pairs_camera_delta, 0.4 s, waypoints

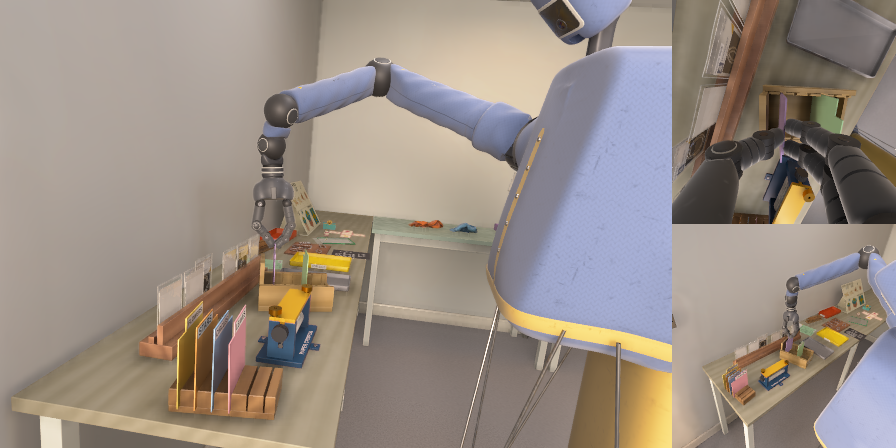R -172 46 1084, 1 99 15, 98 -4 18, 0, tips 0 -10 177, 15 9 178, -15 9 178. Camera 428, 9 -98 -17

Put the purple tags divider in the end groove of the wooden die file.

position x=+1 y=+22 z=-1 rotation rx=+1.4 ry=-0.2 rz=+2.3 thumb thumb_x=+0 thumb_y=+11 thumb_z=-5 index index_x=+0 index_y=-9 index_z=-4 middle middle_x=+0 middle_y=-10 middle_z=-4
